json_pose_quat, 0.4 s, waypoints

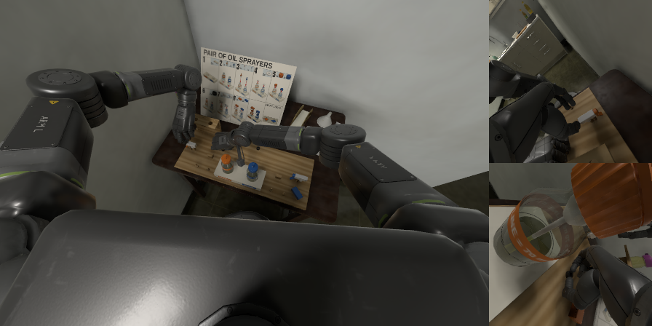R 454 133 754, 34 3 -94, -8 100 0, 4, tips 18 33 106, 18 60 107, 6 44 69, -10 40 60, -21 40 54. L 440 267 871, 0 0 -100, 96 -27 0, 32, tips 15 -23 124, 23 -70 125, 6 -70 125, -10 -40 66, -21 -39 59. Base. Head 4 64. Camera 58 6 1427, 44 3 -90, 6 -100 0
{"right": {"position": [0.454, 0.133, 0.754], "rotation": [0.174, -0.039, 0.984, 0.008], "gripper": 0.004, "thumb": [0.018, 0.033, 0.106], "index": [0.018, 0.060, 0.107], "middle": [0.006, 0.044, 0.069], "ring": [-0.010, 0.040, 0.060], "little": [-0.021, 0.040, 0.054]}, "left": {"position": [0.440, 0.267, 0.871], "rotation": [0.003, 0.797, 0.604, 0.000], "gripper": 0.032, "thumb": [0.015, -0.023, 0.124], "index": [0.023, -0.070, 0.125], "middle": [0.006, -0.070, 0.125], "ring": [-0.010, -0.040, 0.066], "little": [-0.021, -0.039, 0.059]}, "base": [0.000, 0.000, 0.000], "head": [0.065, 1.110]}

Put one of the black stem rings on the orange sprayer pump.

{"right": {"position": [0.445, 0.133, 0.788], "rotation": [0.172, -0.039, 0.984, 0.009], "gripper": 0.002, "thumb": [0.018, 0.034, 0.106], "index": [0.019, 0.058, 0.106], "middle": [0.006, 0.045, 0.067], "ring": [-0.010, 0.042, 0.060], "little": [-0.021, 0.041, 0.054]}, "left": {"position": [0.440, 0.267, 0.870], "thumb": [0.015, -0.023, 0.125], "index": [0.024, -0.070, 0.126], "middle": [0.006, -0.071, 0.124], "ring": [-0.010, -0.041, 0.066]}}
